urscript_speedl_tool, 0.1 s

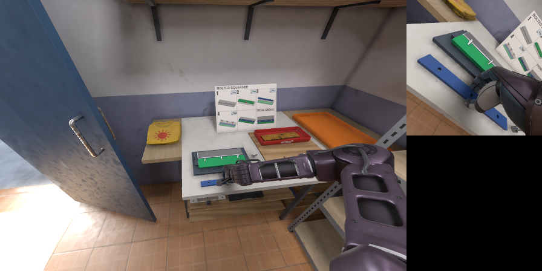R 106 542 359, 0 100 0, -13 1 99, 20, tips 13 23 104, 20 56 105, 5 56 105, -8 34 53, -18 33 49. Base. Camera 554, 0 62 78, 100 0 0

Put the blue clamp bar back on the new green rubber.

speedl(in_tool([-0.001, 0.001, -0.030, 0.00, 0.00, 0.00]), a=5)
rq_move(240)
set_thumb([0.000, 0.000, 0.000])
set_index([0.000, 0.000, 0.000])
set_middle([0.000, 0.000, 0.000])
set_ring([0.000, 0.000, -0.012])
set_little([0.005, 0.000, -0.017])
set_base([0.000, 0.000, 0.00])
